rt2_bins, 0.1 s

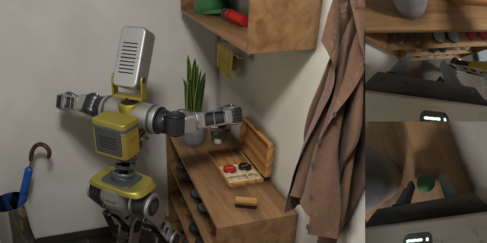R 616 -165 43, 41 29 -87, 58 -81 0, 62. L 359 142 95, 34 -55 -76, -88 -48 -4, 75. Base. Camera -1249 -1000 1054, 79 45 -41, 49 -87 -1

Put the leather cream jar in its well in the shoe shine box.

0 128 128 128 128 128 128 193 128 128 128 128 128 128 80 128 128 128
